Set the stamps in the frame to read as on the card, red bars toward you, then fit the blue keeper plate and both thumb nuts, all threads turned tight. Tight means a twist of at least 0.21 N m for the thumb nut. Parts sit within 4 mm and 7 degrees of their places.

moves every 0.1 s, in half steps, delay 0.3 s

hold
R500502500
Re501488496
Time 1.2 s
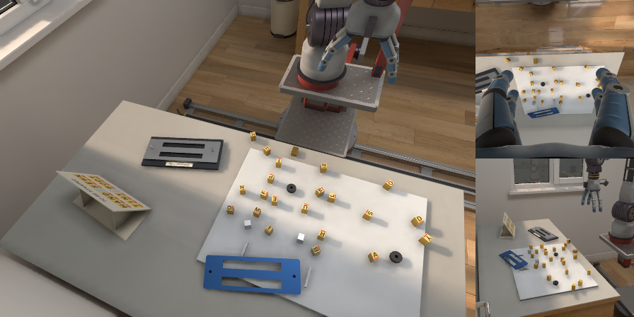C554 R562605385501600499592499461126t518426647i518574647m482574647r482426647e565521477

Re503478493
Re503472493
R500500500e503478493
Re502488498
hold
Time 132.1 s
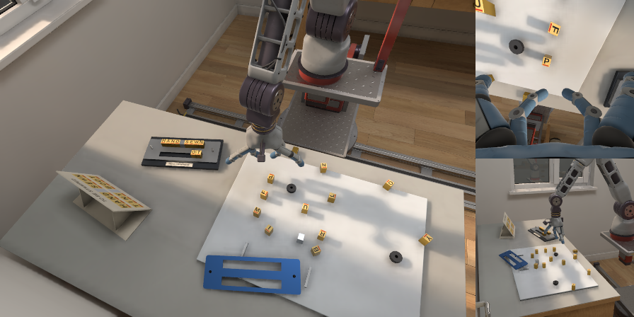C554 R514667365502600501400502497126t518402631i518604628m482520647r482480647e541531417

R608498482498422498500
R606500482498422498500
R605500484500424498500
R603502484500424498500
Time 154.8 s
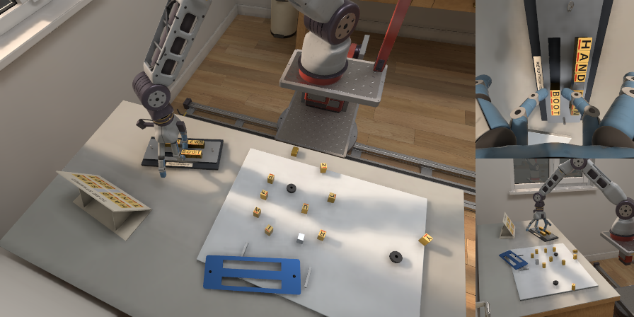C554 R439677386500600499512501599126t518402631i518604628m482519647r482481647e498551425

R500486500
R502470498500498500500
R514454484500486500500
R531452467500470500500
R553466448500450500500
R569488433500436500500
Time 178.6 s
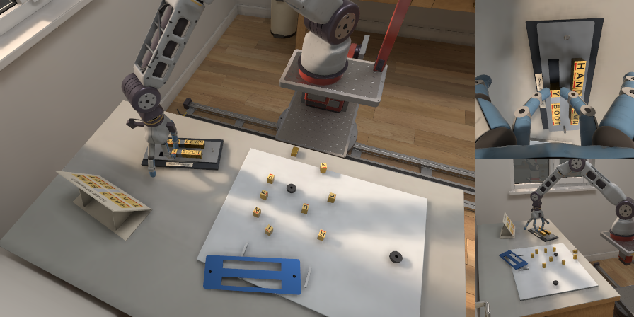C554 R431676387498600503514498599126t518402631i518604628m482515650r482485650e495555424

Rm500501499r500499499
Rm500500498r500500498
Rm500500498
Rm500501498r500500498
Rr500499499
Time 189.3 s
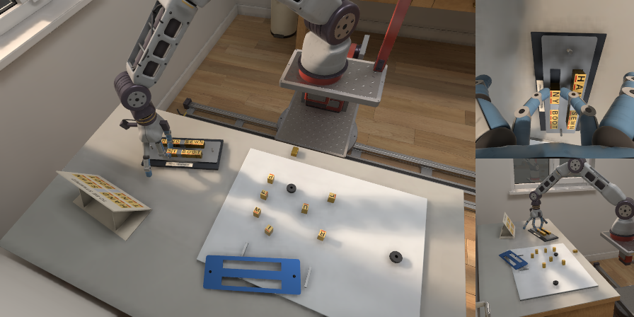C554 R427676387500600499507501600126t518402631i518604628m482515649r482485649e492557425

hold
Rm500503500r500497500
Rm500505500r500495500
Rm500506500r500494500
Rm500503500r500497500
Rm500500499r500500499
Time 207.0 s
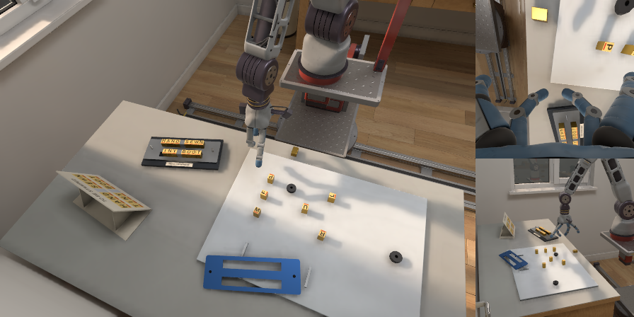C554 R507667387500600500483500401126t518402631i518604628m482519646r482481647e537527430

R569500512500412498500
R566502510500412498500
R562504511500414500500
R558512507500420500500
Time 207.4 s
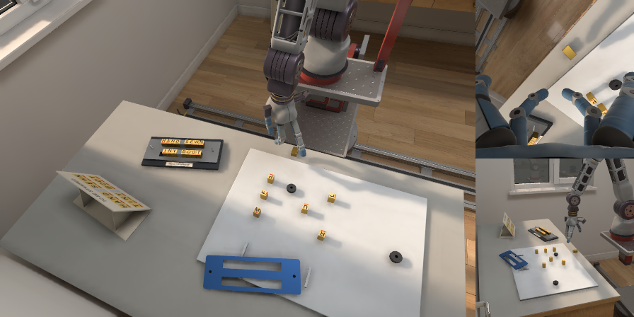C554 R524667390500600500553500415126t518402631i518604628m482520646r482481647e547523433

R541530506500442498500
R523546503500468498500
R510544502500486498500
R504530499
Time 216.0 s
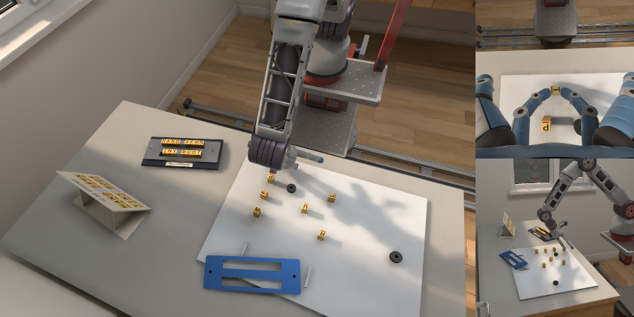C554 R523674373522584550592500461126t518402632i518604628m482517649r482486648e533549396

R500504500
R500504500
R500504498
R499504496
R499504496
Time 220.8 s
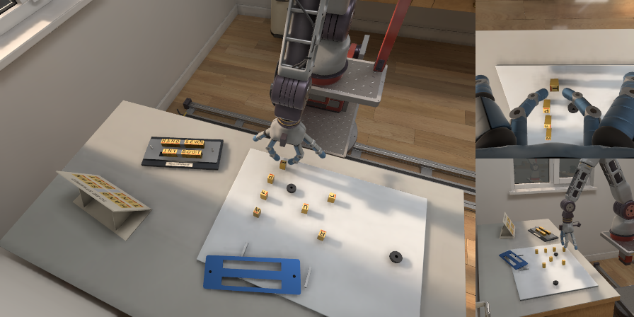C554 R524675375500600500593500463126t518398630i518604628m482520647r482481647e543531418

hold
R500502500
R500500500
hold
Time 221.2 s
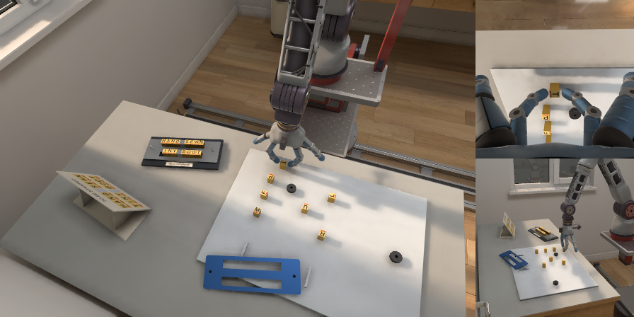C554 R524678375500600500593500462126t518398630i518604628m482520647r482480647e542532416

Rm500492500r500508500
Rm500491500
Rm500491500r500509500
Rm500490499r500509500
Rm500490499
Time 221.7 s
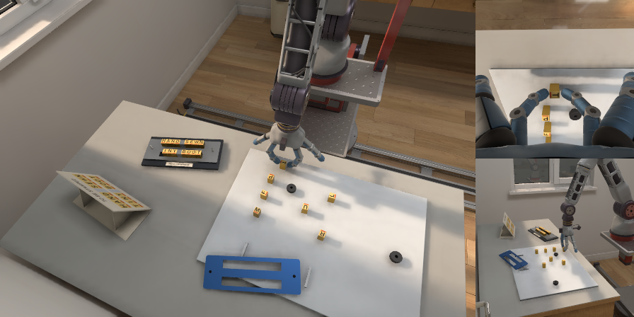C554 R524678375500600500593500462126t518398630i518604628m482517647r482483647e542532415

Rm500488497r500511498
Rt500500499m500489497
hold
Rr500511497
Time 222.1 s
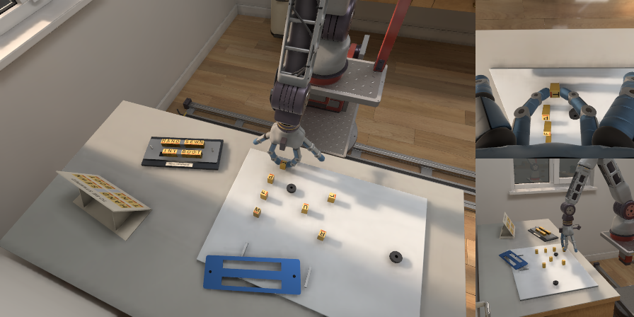C554 R524678375500600500593500462126t518398630i518604628m482515649r482485649e542532416

hold
hold
R500488500
R498472498500502500500
R489450492500510500500
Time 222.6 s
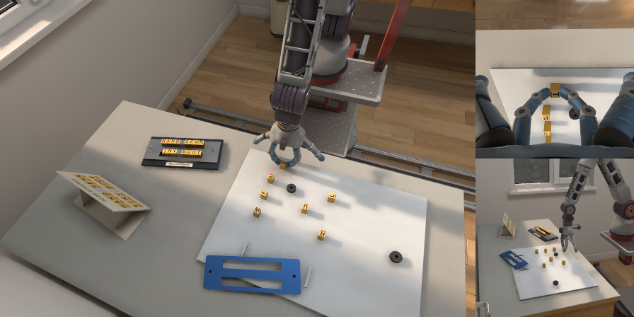C554 R524678375500600500593500462126t518398629i518604628m482514649r482485650e542532416

R477438481500522500500
R454454464500544500500
R436482453502564500500
R430500464502578500500
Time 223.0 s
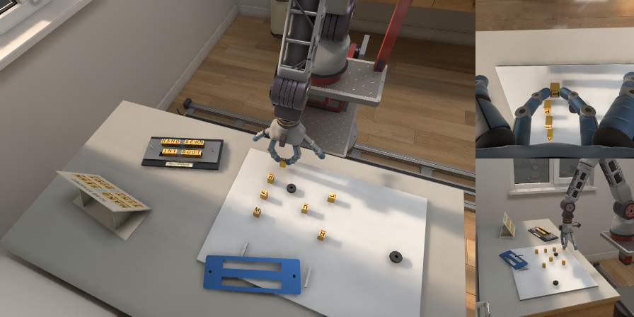C554 R523673375500600500592500460126t518398629i518604628m482515649r482485650e543529420

R433498484500586502500
R435500498500588502500
R438500503500590502500
R436500506500590502500
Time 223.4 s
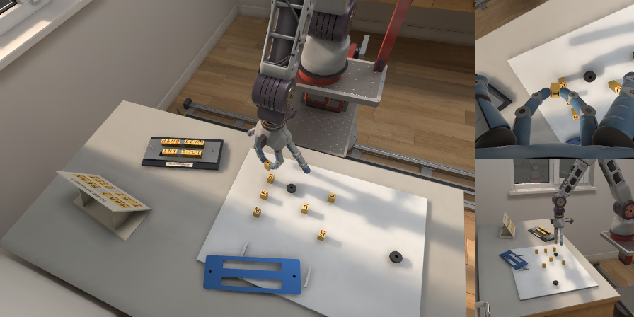C554 R512667367501600500567500426126t518398629i518604628m482515649r482485650e539531419

R434500506498590502500
R430500507498588502500
R430500508500588502500
R429500509500590500500
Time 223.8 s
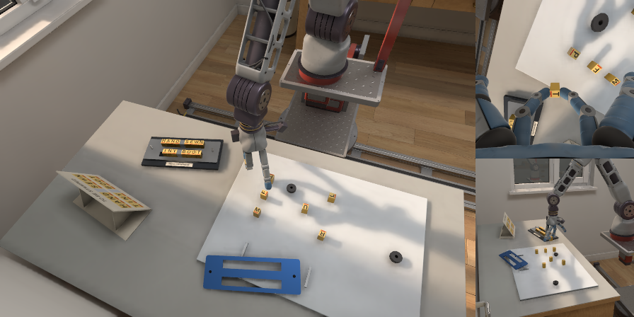C554 R497666367500600500500500400126t518398629i518604628m482515649r482485650e531534419

R427500509500590500500
R423500510500590502500
R423500512500590502500
R421500514500590502500
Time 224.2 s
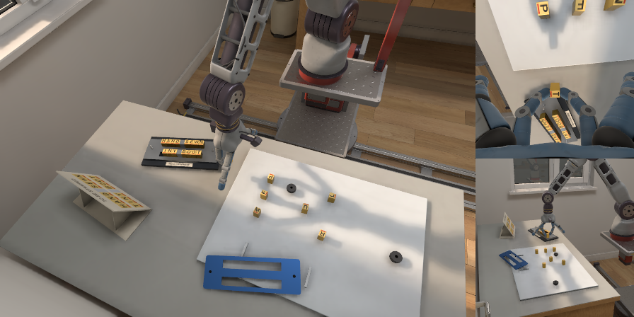C554 R482667369501600500440500420126t518398629i518604628m482515649r482485650e523537419

R420500516500588502500
R420500518500588502500
R420500520500590502500
R420500522500590502500
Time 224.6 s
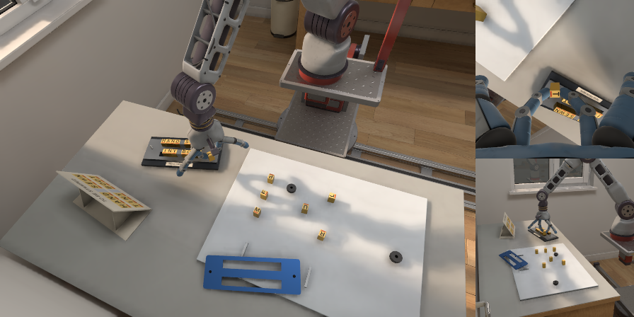C554 R465666371500600500404500473126t518398629i518604628m482515649r482485650e514541420

R421500524500590502500
R421500526500590502500
R423500528500588502500
R424500530500588502500
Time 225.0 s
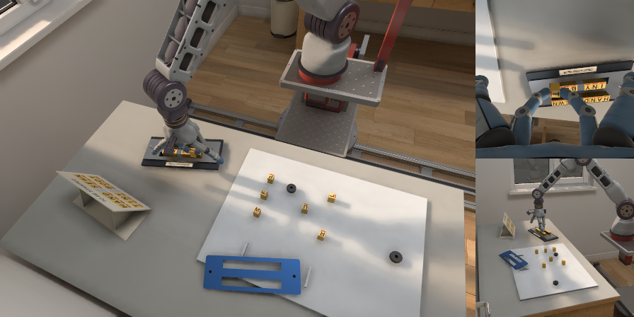C554 R448667376500600500407500537126t518398629i518604628m482515649r482485650e505547422

R426500531500590502500
R428502533500588502500
R434502532500584502500
R447514526500572500500
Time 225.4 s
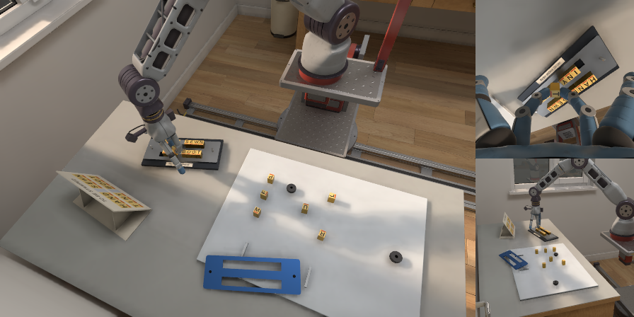C554 R434666381500600500442500581126t518398629i518604628m482515649r482485650e499551424

R461524520500554500500
R479528511500530502500
R493524505
R500514500
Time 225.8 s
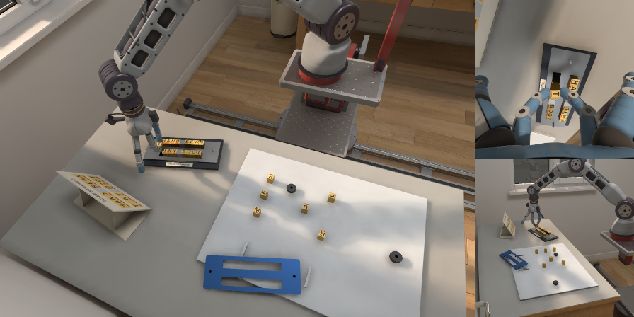C554 R420668387500600500498500600126t518398629i518604628m482515649r482485650e491557427

R500506500
hold
hold
hold
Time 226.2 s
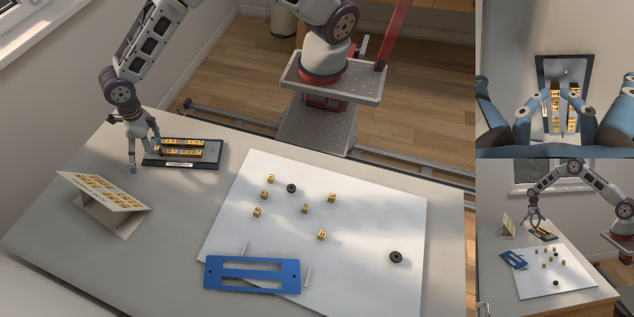C554 R417673388499600500511500599126t518398629i518604628m482515649r482485650e488560427

R502500500498500498500
R506502501496502499500
R510504502496502501500
R508504501
R506504499498500500500
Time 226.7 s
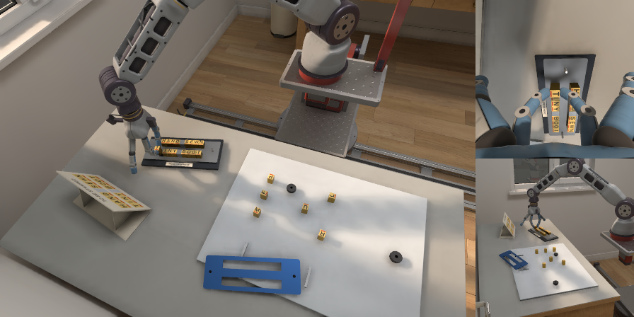C554 R418673388500600499511501599126t518398629i518604628m482515649r482485650e488560427

hold
R500504500
R500508500
R500510500
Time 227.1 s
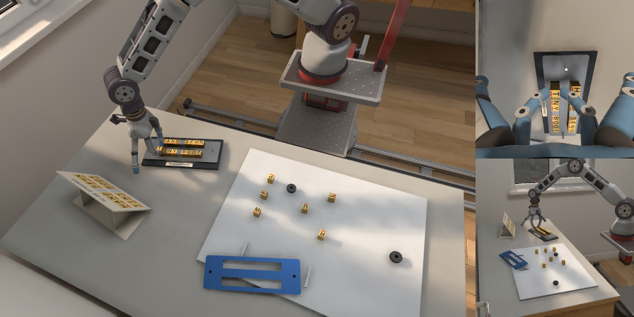C554 R419674388499600497512503599126t518398629i518604628m482515649r482485650e489559427

R500510500
R500510500
R500506500
hold
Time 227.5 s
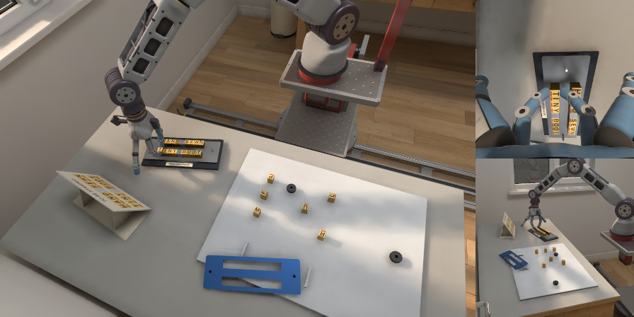C554 R419675388499600497512503599126t518398629i518604628m482515649r482485650e489560427

hold
Rt500503502m500502500r500497500
Rm500504500r500496500
Rm500505500r500495500
Rr500497500
Rm500501499r500499499
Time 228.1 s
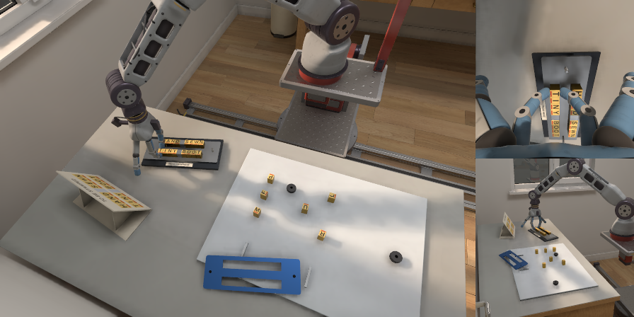C554 R419676388499600497512503599126t518399629i518604628m482515649r482485650e488561427

Rr500501499
Rm500499499r500502499
Rm500500499r500501499
Rm500501499r500500498
Rm500501499r500499498
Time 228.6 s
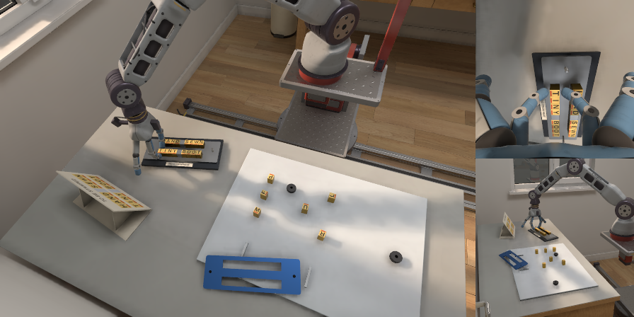C554 R419676388499600497512503599126t518401631i518604628m482518648r482482649e488560427

Rm500501499
Rm500501499
R500498500t500511507i500477514m500525501r500475501
R500488500t500535515i500458519m500539500r500461500
R502474498t500538514m500541499
R514460486t500528508i500473507m500541496r500479498
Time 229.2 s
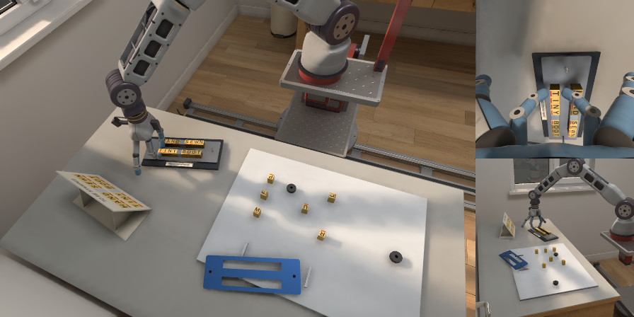C554 R419676388499600497512503599126t518403632i518600631m482521647r482477647e488560427

R528454471502500500500m500538494
R546466444504498497500m500510498
R558486429m500495501
R565500419504498499500m500490503
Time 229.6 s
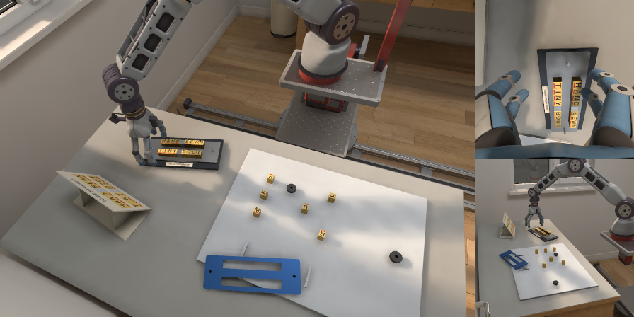C554 R421670386499600497512503599105t518440646i518561647m482560646r482444647e490558427

R565498421504500499500m500493502
R567500419504500497500m500496501
R565500419
R565502419504498497500
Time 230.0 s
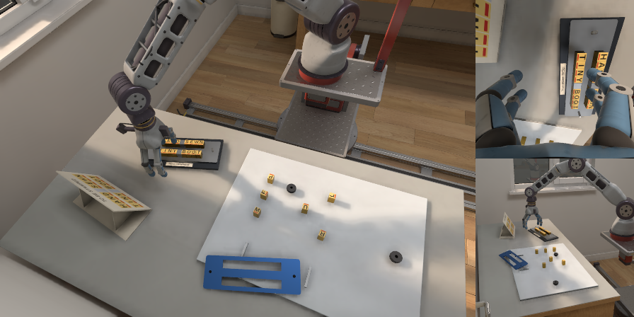C554 R433667372500600500511500599101t518442646i518558647m482561646r482442647e497555420

R565500421
R567500419504498499500
R565500419
R565502419504500497500
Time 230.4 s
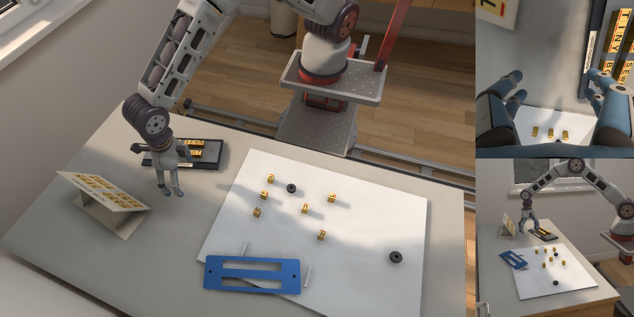C554 R447667355502600503510497599101t518442647i518558647m482558647r482442647e504556411

R565500421
R567500419504498497500
R565498419
R565502419502498500500
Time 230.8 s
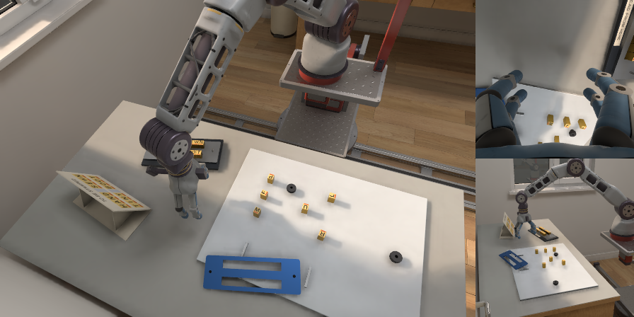C554 R461667338502600505510495599101t518442647i518558647m482558647r482442647e510559401

R565500419502500498500
R565502419504500497500
R565502421504500497500
R565502421504498499500
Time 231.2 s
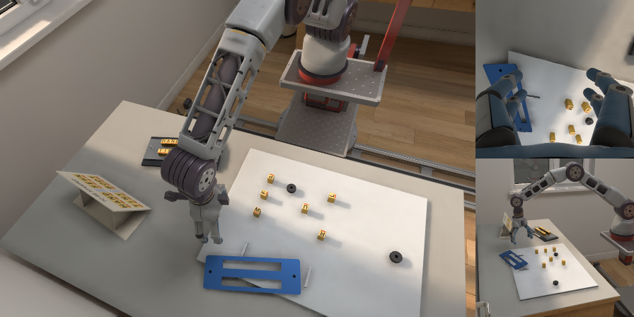C554 R476667322503600507509493599101t518442647i518558647m482558647r482442647e517564392

R565500419
R565504419502500498500
R560508426502500498500
R543526447
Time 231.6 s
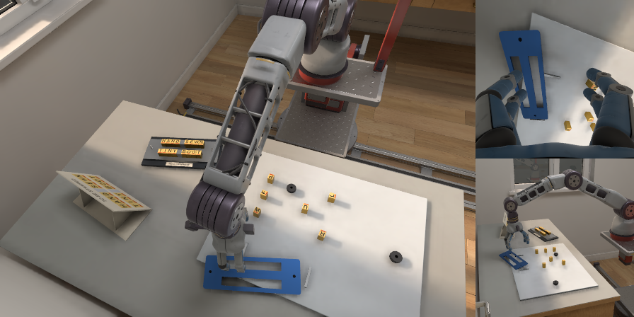C554 R489667305504599510508489599101t518442647i518558647m482558647r482442647e523574382

R525538468502500500500
R510540486
R503530495
R500514500
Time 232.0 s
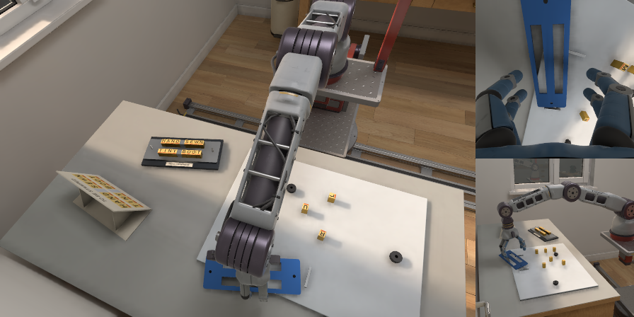C554 R501671292505599512508488599101t518442647i518558647m482558647r482442647e529592371

hold
hold
hold
hold
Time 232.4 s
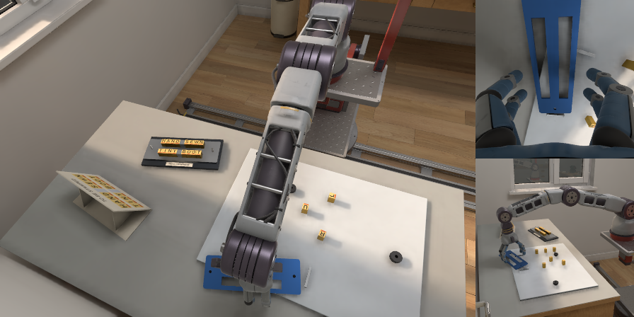C554 R501676291505599512508487599101t518442647i518558647m482558647r482442647e529595370

R498504502t500503500i500497500m500497500r500503500
R498512502498498502500i500496500m500496500r500504500
R498520502t500509501i500487501m500487501r500513501
R498524502t500501500i500499500m500499500r500501500
R498524502t500503500i500494500m500493500r500507500
R500522502t500497499i500505499m500505499r500495499
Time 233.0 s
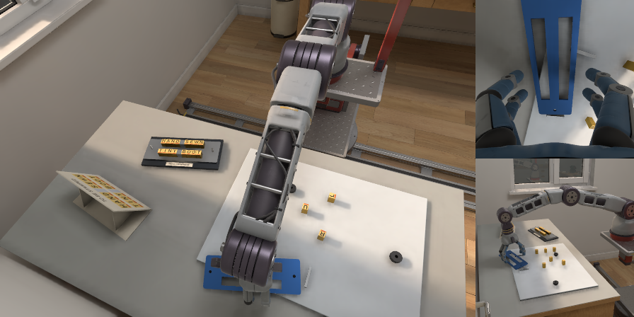C554 R501677291504599512508488599096t518444647i518556647m482556647r482444647e529594371

R500516500t500498500
R500510500
hold
R500502500
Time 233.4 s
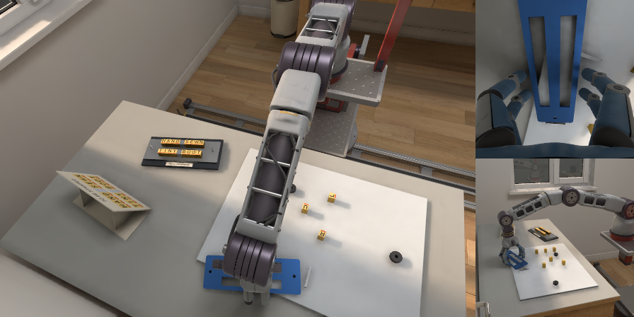C554 R501681292504599512507488599087t518447647i518550647m482550647r482450647e529595370

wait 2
Rt500505500i500496500m500496500r500504500
Rt500509500i500493500m500492500r500508500
Rt500511500i500490500m500489500r500511500
Rt500501500i500497500m500497500r500503500
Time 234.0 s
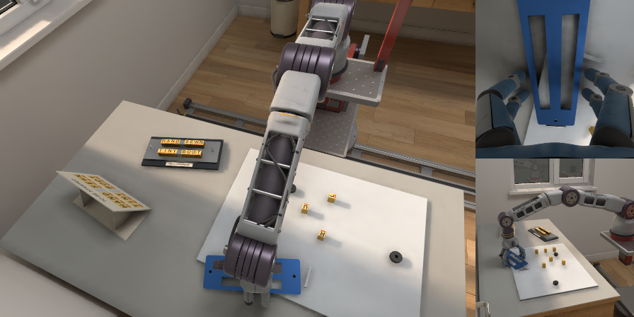C554 R501682292504599511507489599093t518446647i518555647m482555646r482446646e529595370

Rt500505500i500490500m500490500r500510500
Rt500511499i500481499m500480499r500519499
Rt500517498i500474497m500474497r500526497
Ri500476497m500476497
Rt500521497i500473494m500473494r500528494
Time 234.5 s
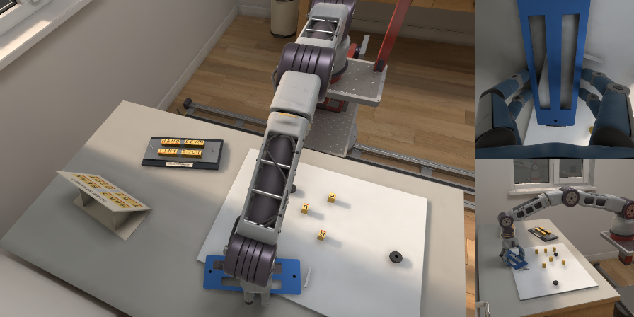C554 R501683292504599511507488599078t518453647i518547646m482547646r482453646e529596370

Ri500489499m500487498r500523496
Rt500506500i500501502m500499501r500512499
Ri500503502
Rt500499501i500504501m500506502r500506499
